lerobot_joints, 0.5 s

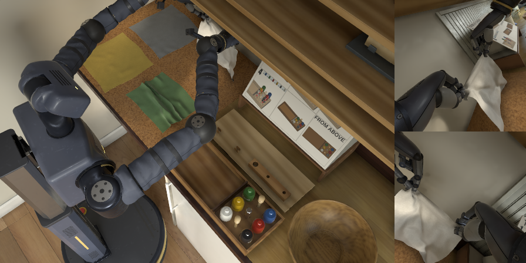R joints 99 0 -94 56 -130 48 -121, 752 106 219, 41 12 -90, 86 26 43, 0, tips 15 39 125, 24 51 126, 8 49 126, -10 43 56, -22 42 51. L joints 75 42 -46 58 97 -59 -39, 739 290 210, 33 -29 -90, -68 59 -44, 0, tips 20 -53 120, 22 -62 127, 5 -42 119, -10 -43 56, -22 -42 51. Torso joints 699. Base. Camera 67 -691 1332, 27 42 -87, 84 -55 0
{"right_j1.pos": 98.7, "right_j2.pos": 0.1, "right_j3.pos": -93.7, "right_j4.pos": 56.4, "right_j5.pos": -130.3, "right_j6.pos": 48.0, "right_j7.pos": -121.1, "right_grip.pos": 0, "right_thumb_x.pos": 15.1, "right_thumb_y.pos": 39.0, "right_thumb_z.pos": 125.4, "right_index_x.pos": 23.5, "right_index_y.pos": 50.6, "right_index_z.pos": 125.8, "right_middle_x.pos": 8.3, "right_middle_y.pos": 49.4, "right_middle_z.pos": 126.1, "right_ring_x.pos": -10.5, "right_ring_y.pos": 42.9, "right_ring_z.pos": 55.8, "right_little_x.pos": -22.0, "right_little_y.pos": 42.1, "right_little_z.pos": 51.1, "left_j1.pos": 75.2, "left_j2.pos": 41.6, "left_j3.pos": -46.2, "left_j4.pos": 57.8, "left_j5.pos": 97.3, "left_j6.pos": -58.9, "left_j7.pos": -38.5, "left_grip.pos": 0, "left_thumb_x.pos": 20.5, "left_thumb_y.pos": -52.6, "left_thumb_z.pos": 120.0, "left_index_x.pos": 22.2, "left_index_y.pos": -62.3, "left_index_z.pos": 127.3, "left_middle_x.pos": 5.3, "left_middle_y.pos": -41.8, "left_middle_z.pos": 119.1, "left_ring_x.pos": -9.8, "left_ring_y.pos": -42.7, "left_ring_z.pos": 56.0, "left_little_x.pos": -22.2, "left_little_y.pos": -41.7, "left_little_z.pos": 50.5, "t1.pos": 699.1, "forward.pos": 0.0, "left.pos": 0.0, "turn_left.pos": 0.0}

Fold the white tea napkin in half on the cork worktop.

{"right_j1.pos": 97.9, "right_j2.pos": 2.6, "right_j3.pos": -94.4, "right_j4.pos": 63.0, "right_j5.pos": -130.5, "right_j6.pos": 51.3, "right_j7.pos": -118.2, "right_grip.pos": 0, "right_thumb_x.pos": 17.8, "right_thumb_y.pos": 63.5, "right_thumb_z.pos": 115.5, "right_index_x.pos": 20.0, "right_index_y.pos": 37.8, "right_index_z.pos": 120.3, "right_middle_x.pos": 5.5, "right_middle_y.pos": 38.9, "right_middle_z.pos": 119.9, "right_ring_x.pos": -10.6, "right_ring_y.pos": 42.6, "right_ring_z.pos": 55.8, "right_little_x.pos": -21.4, "right_little_y.pos": 41.5, "right_little_z.pos": 51.3, "left_j1.pos": 71.9, "left_j2.pos": 45.3, "left_j3.pos": -47.7, "left_j4.pos": 63.9, "left_j5.pos": 99.4, "left_j6.pos": -58.3, "left_j7.pos": -37.9, "left_grip.pos": 0, "left_thumb_x.pos": 19.2, "left_thumb_y.pos": -73.3, "left_thumb_z.pos": 107.3, "left_index_x.pos": 19.5, "left_index_y.pos": -35.5, "left_index_z.pos": 116.4, "left_middle_x.pos": 4.8, "left_middle_y.pos": -38.3, "left_middle_z.pos": 116.7, "left_ring_x.pos": -10.0, "left_ring_y.pos": -42.0, "left_ring_z.pos": 56.4, "left_little_x.pos": -22.0, "left_little_y.pos": -41.7, "left_little_z.pos": 50.4, "t1.pos": 700.7, "forward.pos": 0.1, "left.pos": 0.0, "turn_left.pos": 0.0}
